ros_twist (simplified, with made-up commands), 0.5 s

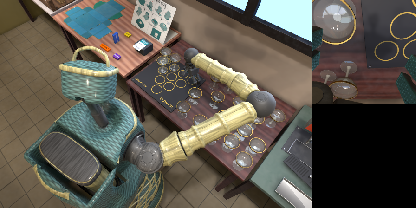R 713 -104 194, 14 -8 -99, 54 84 1, 112. Base. Camera -130 -416 1279, 42 32 -85, 56 -83 -3

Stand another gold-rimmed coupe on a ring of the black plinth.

twist: {linear: {x: 0.000, y: 0.005, z: 0.000}, angular: {x: 0.00, y: 0.00, z: 0.00}}
gripper: {position: 0.112}
cmd_vel: {linear: {x: -0.011, y: 0.000}, angular: {z: -0.042}}
